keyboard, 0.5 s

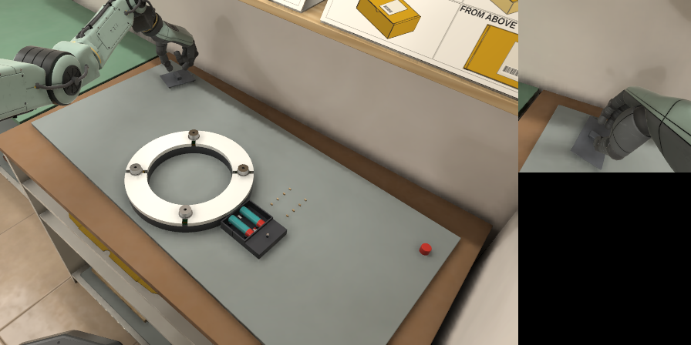R -217 683 1104, -4 100 7, 85 0 52, 25, tips 20 34 148, 30 78 150, 8 78 150, -14 48 80. Base. Camera 1510, 4 72 69, 100 -5 0

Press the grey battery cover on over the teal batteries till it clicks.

> a1 f20
